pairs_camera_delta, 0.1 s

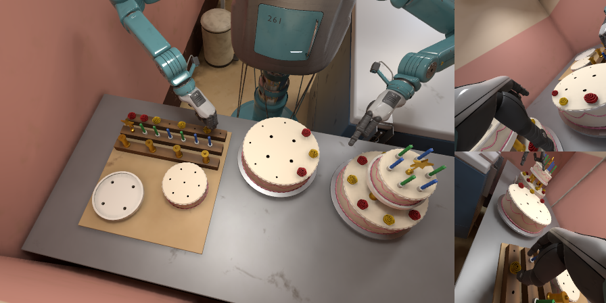R -69 -96 887, 0 45 89, 71 63 -32, 23, tips 15 20 124, 15 74 126, 6 43 74. L 357 -48 751, -35 68 64, 52 -43 74, 71, tips 15 12 123, 15 -104 124, 6 -44 75. Base. Camera 842, 0 -45 -89

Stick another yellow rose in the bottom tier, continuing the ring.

R: position x=-1 y=+15 z=+28 rotation rx=-0.2 ry=+0.0 rz=+0.0 grip=-3 thumb thumb_x=+0 thumb_y=+3 thumb_z=+0 index index_x=+0 index_y=-4 index_z=+0 middle middle_x=+0 middle_y=+0 middle_z=+0 | L: position x=+0 y=+0 z=+0 grip=+1 thumb thumb_x=+0 thumb_y=+0 thumb_z=+0 index index_x=+0 index_y=-2 index_z=+0 middle middle_x=+0 middle_y=+0 middle_z=+0 | base forward=+0 left=+0 turn_left=+0.0
